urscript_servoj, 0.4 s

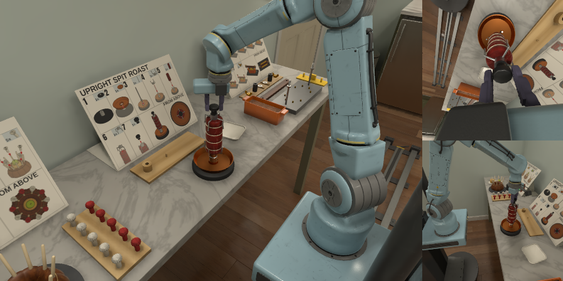R joints 31 17 30 109 -28 66 -148, 490 -48 247, 0 0 -100, 73 68 0, 30. Torso joints 536. Base. Camera 5 611 722, 49 -63 -60, -78 -62 1
servoj([0.5395, 0.2962, 0.5257, 1.9026, -0.4878, 1.1582, -2.5768])
rq_move(147)
set_torso([0.536])
set_base([0.000, 0.000, 0.0000])

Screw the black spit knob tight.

servoj([0.3974, 0.2709, 0.3767, 1.9153, -0.4325, 1.1505, -1.7862])
rq_move(168)
